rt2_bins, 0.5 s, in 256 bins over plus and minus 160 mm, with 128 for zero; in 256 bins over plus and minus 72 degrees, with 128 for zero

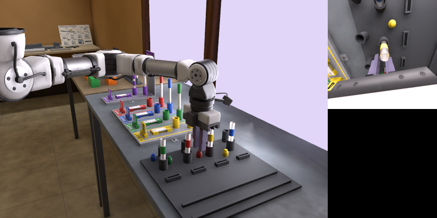R 674 -236 848, 0 0 -100, -11 -99 0, 15. Base. Camera 147 -703 1239, 60 72 -36, 77 -64 -1

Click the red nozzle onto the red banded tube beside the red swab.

0 128 128 118 128 128 128 220 128 128 128
